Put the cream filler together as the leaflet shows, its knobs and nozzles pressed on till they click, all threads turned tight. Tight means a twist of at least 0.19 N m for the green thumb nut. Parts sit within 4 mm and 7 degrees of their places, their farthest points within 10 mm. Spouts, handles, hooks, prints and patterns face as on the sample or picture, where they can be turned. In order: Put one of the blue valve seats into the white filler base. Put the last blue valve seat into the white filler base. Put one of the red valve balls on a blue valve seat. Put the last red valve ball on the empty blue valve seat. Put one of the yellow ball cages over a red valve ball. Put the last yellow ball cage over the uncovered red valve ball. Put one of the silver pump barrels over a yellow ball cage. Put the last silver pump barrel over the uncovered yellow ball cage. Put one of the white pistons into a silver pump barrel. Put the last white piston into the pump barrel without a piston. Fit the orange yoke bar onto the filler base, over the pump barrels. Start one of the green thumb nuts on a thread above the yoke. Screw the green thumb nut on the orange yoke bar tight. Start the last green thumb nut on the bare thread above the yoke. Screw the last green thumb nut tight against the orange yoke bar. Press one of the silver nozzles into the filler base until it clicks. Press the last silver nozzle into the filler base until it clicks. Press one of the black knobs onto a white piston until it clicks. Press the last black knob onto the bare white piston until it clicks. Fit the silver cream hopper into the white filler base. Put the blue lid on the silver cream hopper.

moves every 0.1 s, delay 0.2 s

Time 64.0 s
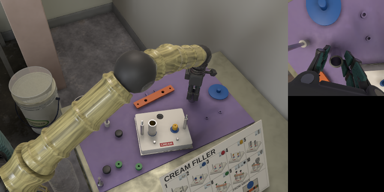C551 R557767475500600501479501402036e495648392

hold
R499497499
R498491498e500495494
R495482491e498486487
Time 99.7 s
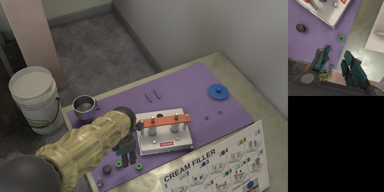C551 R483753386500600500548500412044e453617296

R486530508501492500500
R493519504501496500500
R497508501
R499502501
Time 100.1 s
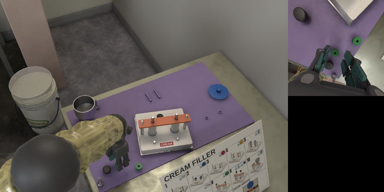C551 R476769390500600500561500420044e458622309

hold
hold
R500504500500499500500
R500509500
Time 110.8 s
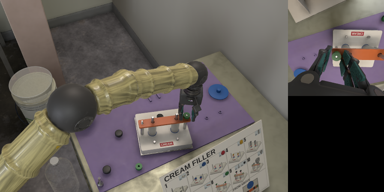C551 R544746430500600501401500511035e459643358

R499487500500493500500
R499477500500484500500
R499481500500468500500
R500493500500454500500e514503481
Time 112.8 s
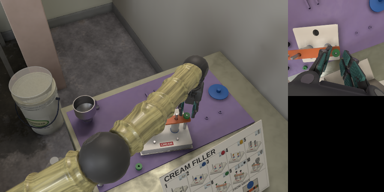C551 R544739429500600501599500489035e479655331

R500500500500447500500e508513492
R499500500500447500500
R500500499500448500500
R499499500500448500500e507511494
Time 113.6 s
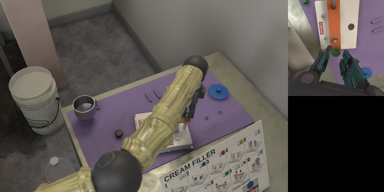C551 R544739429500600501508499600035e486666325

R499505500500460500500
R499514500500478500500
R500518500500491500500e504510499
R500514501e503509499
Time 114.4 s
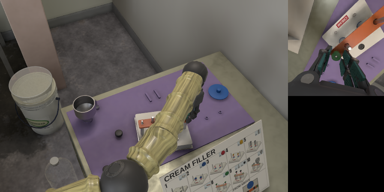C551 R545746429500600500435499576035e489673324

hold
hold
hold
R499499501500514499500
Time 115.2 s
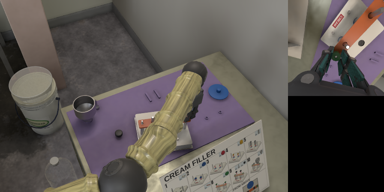C551 R544745429500600501455499589024e488671324

R499500500500553500500
R499500501500553500500
R499500501500553500500e494490506
R499500501500552500500
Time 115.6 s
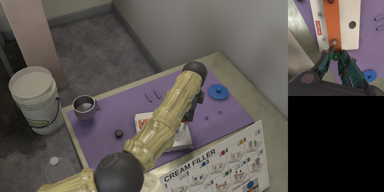C551 R544746429500600501531499595024e486667326

R499500501500552500500
R499500501500553500500e493490507
R499500501500553500500
R499500501500552500500
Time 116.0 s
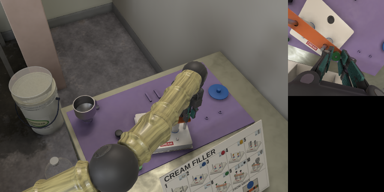C551 R544746429500600501589500545024e483662329

R499500501500552500500e492489509
R499500501500553500500
R500500501500553500500
R500500501500553500500e491490511
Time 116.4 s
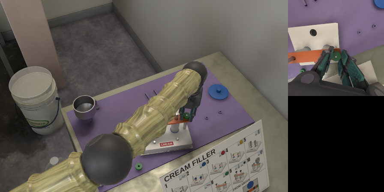C551 R544746429500600501595500468024e480657333

R500500501500552500500
R500500501500552500500
R500500501500553500500
R500500501500553500500e489491513
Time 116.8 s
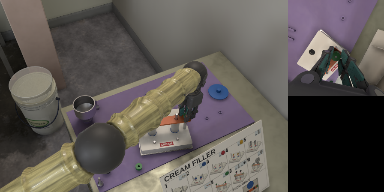C551 R544746430500600501544501410024e475652338

R500500500500552500500
R501500500500552500500
R501499500500553500500e486492516
R501499500500552500500
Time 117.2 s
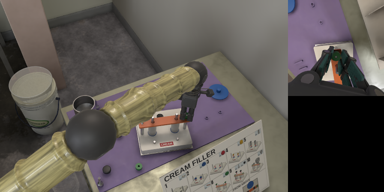C551 R544746430500600501467500406024e470648344

R501499500500552500500
R501499500499553500500e485495519
R501499500499553500500
R501499500499538500500
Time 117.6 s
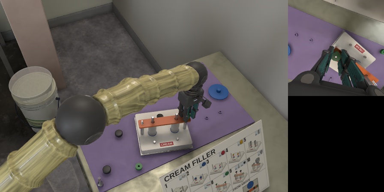C551 R544746430499600501410500457024e463644352

R501499499499517500500
R501499499
hold
R501499499500500500511
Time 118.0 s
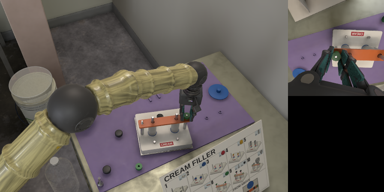C551 R544746430499600501401499510024e459643357

hold
hold
hold
hold
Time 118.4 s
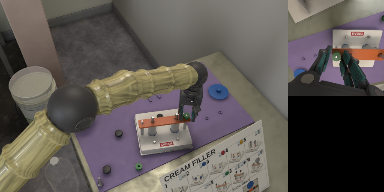C551 R544746429500600501401499511034e459643357

R499491501500495500500
R499478500500488500500
R499478500500475500500e504495486
R499489500500459500500e512501482
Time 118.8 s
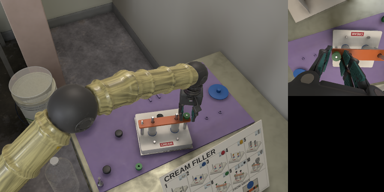C551 R544745430499600501400499508035e459643357

R501499501500448500500e516506481
R501501500500445500500
R499500500500446500500
R498499501500445500500e515509482
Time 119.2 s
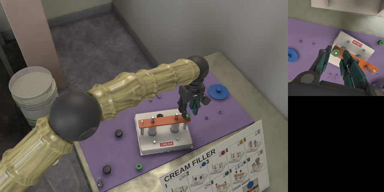C551 R544739430500600501411500454035e463642350

R499500501500445500500
R500500500500446500500
R500499500500445500500e514511484
R499499501500445500500
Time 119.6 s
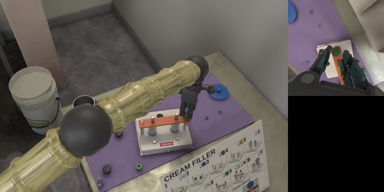C551 R544739430500600501473500404035e469646343

R499501500500446500500
R499501501500445500500e512512487
R499499500500445500500
R499499500500445500500
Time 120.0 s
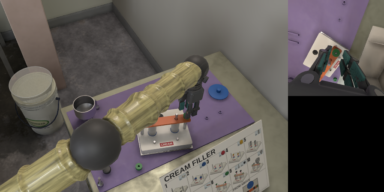C551 R544739430500600500552500415035e474650337

R499500500500446500500e511513489
R499500500500446500500
R500500500500446500500
R499500500500445500500e509513492
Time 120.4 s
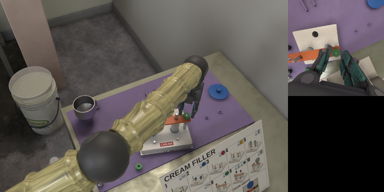C551 R544739430500600500598500481035e479655331

R499499501500445500500
R499500500500447500500
R500500500500448500500e507512494
R499499500500448500500
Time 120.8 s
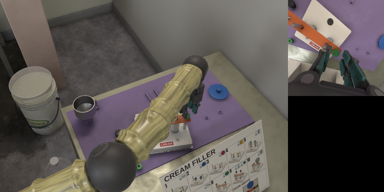C551 R544739430500600501581500558035e483661328

R500500500500448500500
R500500500500448500500e507512495
R500499500500448500500
R500500500500447500500
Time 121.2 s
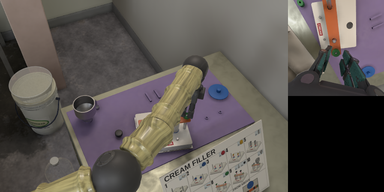C551 R544739429500600501516499599035e485665326

R499503500500453500500e505511497
R499511501500471500500
R500518500500487500500
R499516501
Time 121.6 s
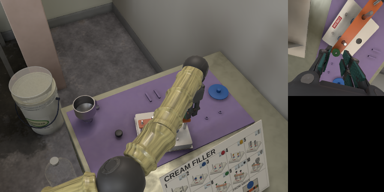C551 R544739429500600501444499583035e488670324

R499509501
hold
R499500500
R499500500500500500465
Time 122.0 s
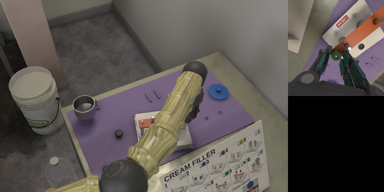C551 R545746429500600501435499576035e489673324

hold
hold
hold
R499499500500506500500
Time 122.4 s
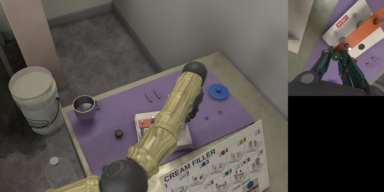C551 R545746429500600501435499576025e489673324

R499499500500526500500
R499499500500544500500e497493503
R499499500500551500500
R499499500500553500500e496491504
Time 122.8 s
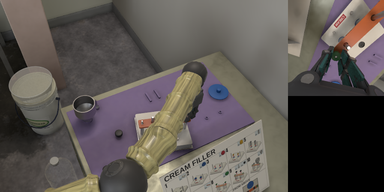C551 R545746429500600501448499586024e488672324

R499499500500553500500
R498499501500553500500
R498499501500553500500e494490505
R498499501500552500500
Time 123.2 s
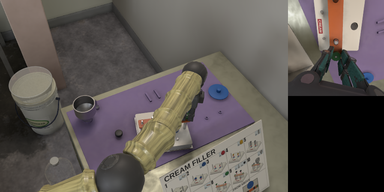C551 R545746429500600500524500597024e486668326

R499499501500552500500
R499499501500553500500e494490507
R499499501500553500500
R499499501500552500500
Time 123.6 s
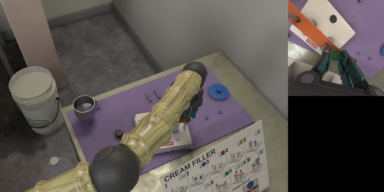C551 R544746429500600500585500552024e483663329

R499499501500552500500e491488509
R499499502500552500500
R500499502500553500500e491489511
R500499502500553500500
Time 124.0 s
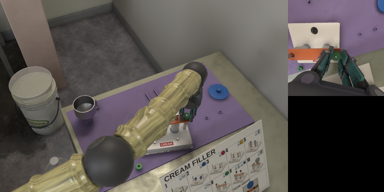C551 R544746429499600501597501476024e480658332

R500499501500552500500
R500499501500552500500e489490513
R500499501500553500500
R501499501500553500500e489491514
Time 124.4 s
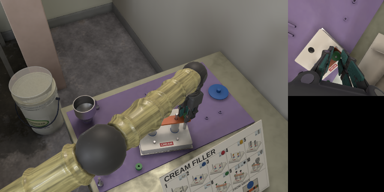C551 R544746429500600501551501414024e476653337

R501499501500552500500
R501499501500552500500
R501499500500553500500e486491517
R501499500500553500500
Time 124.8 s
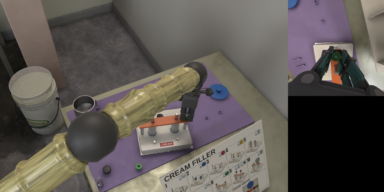C551 R544746430500600501475501403024e471648343

R501499500500553500500e486493517
R501499500499552500500
R501499499499552500500e485495519
R501499499499546500500
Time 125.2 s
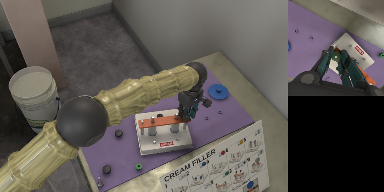C551 R544746430499600501413500450024e465645350

R501499499499527500500
hold
hold
R501498499499500500511
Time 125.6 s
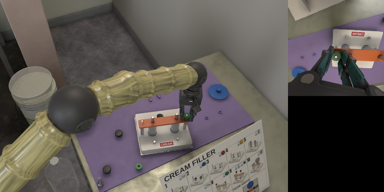C551 R544746430500600501400500509024e459643357

hold
hold
hold
hold
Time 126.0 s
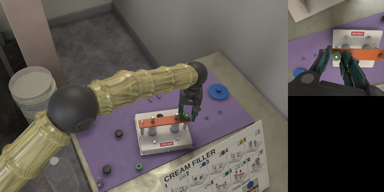C551 R544746430500600501401500511035e459643357

R499490500500495500500
R499477500500488500500
R499477500500475500500e505495485
R499489500500461500500
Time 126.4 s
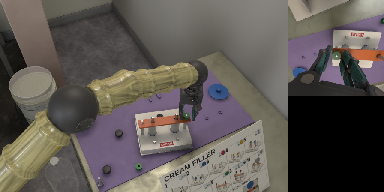C551 R544743430500600500400500505035e459643357

R501500500500454500500
R501502500500452500500
R499500501500451500500e515508483
R498499501500451500500
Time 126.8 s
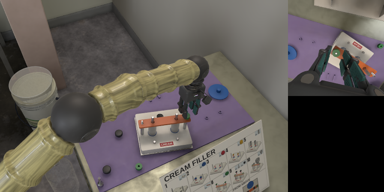C551 R545739430500600500414500449035e462642350

R500500500500452500500
R500500500500453500500
R499507501500464500500e512510489
R499517501500481500500
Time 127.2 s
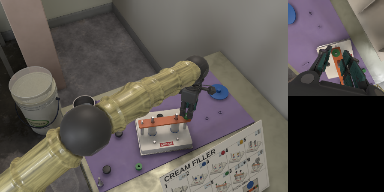C551 R544739430500600501470501405035e468645344

R499519501500493501500
R499513500500498501500
R499505500
hold
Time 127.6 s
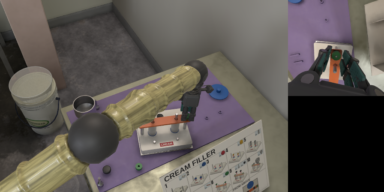C551 R544745430499600500496500400035e472649341

R500500500
R500500500500500500465
hold
hold
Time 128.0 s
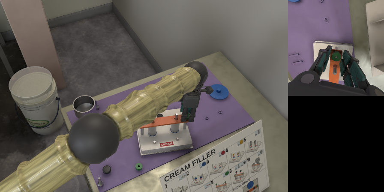C551 R544746430499600501496501400035e472650341

hold
R499499500500506499500
R499499500500523499500
R500499500500533500500
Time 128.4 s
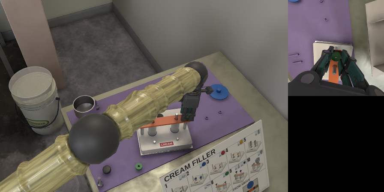C551 R544746430499600501495501400024e472650341

R500499501500523500500
hold
hold
R500499500500501500510
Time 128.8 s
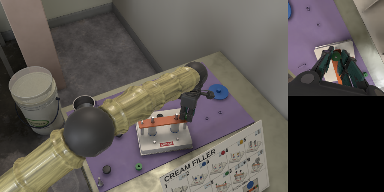C551 R544746430500600501464501407024e470648344

hold
hold
hold
hold
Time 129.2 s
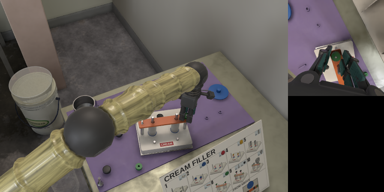C551 R544746430500600501463501407034e469648344

R499494501e501499497
R499486500
R495477496
R489472490
R479476481500499500500
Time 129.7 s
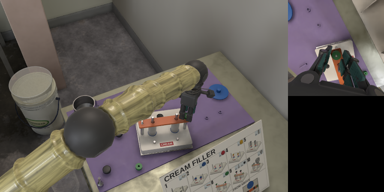C551 R544743430499600501463501407034e469647343

R469486472500498500508e487468468
R463500468e487470465
R461511467500498500500e488475467
R462520468e490481472
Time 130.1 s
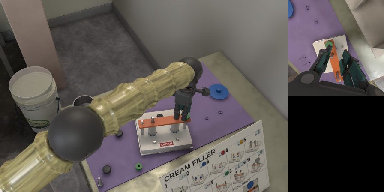C551 R536734422500600501464501407034e464635334

R464525469499498501500e493486477
R465530470499498501500e495489481
R467532471e496492484
R467533472500499501500e496494487
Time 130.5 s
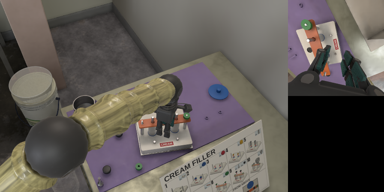C551 R519742408500600501467501406042e459626321

R468533472500498501500e496495491
R470533474e498497495
R473534477499499500500e500500499
R480529483499499500500
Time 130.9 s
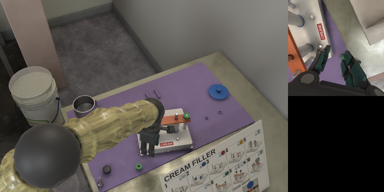C551 R505757396500600501469501405042e457623315

R488521491
R495510497
R498503499
hold
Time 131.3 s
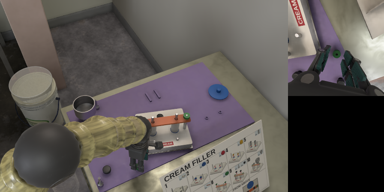C551 R496769389500600501470501405042e457623316

hold
hold
R500500500
hold
hold
R500500500
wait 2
R500504500
R500509500
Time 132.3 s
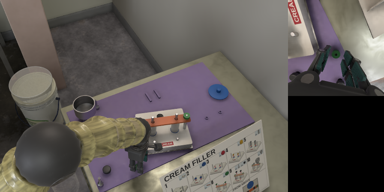C551 R496770388500600501470500405042e458623317

R499510501
R499508500
R499504500
R500502500
